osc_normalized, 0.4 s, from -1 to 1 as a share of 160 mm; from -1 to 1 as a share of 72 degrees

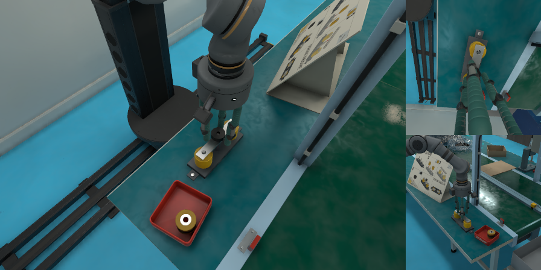R 561 -282 831, 0 0 -100, 56 83 0, 44. Camera 742 -566 1299, -36 45 -82, 77 64 1

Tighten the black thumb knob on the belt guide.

[0.002, 0.002, -0.001, -0.002, 0.001, 0.626, 0.32]
